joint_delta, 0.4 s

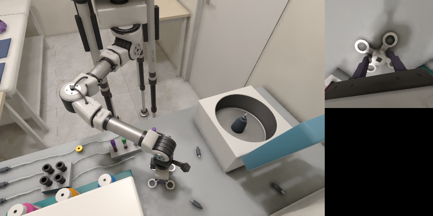R joints 50 90 -97 96 -91 83 -18, 773 -19 24, 0 0 -100, 90 -43 0, 58. Torso joints 590. Base. Camera 1017 -130 775, -59 24 -77, 35 94 3

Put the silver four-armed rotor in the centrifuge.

R500500500500500500500469 B500500500
